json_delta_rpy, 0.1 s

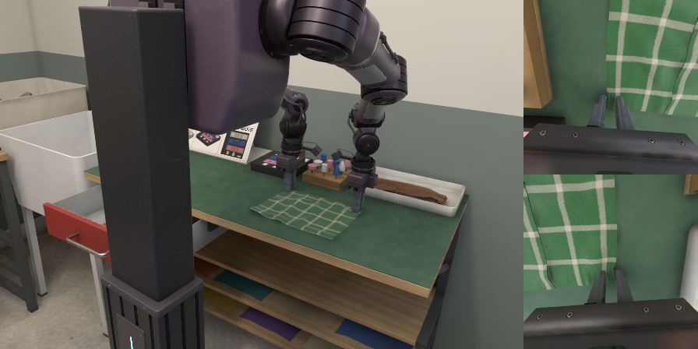R 575 -111 834, 0 1 -100, 100 4 0, 15. L 569 128 834, 0 0 -100, -100 -4 0, 15. Base. Camera -527 -546 1404, 75 54 -38, 59 -81 2

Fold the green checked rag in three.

{}
